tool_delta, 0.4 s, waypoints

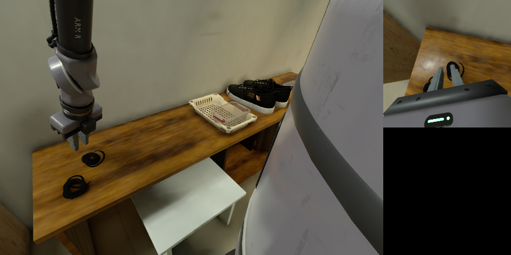R -328 378 420, -37 91 19, 47 0 88, 22. Camera 865, 2 59 81, 100 -3 0

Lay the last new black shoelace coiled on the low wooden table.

R508499440500483500574
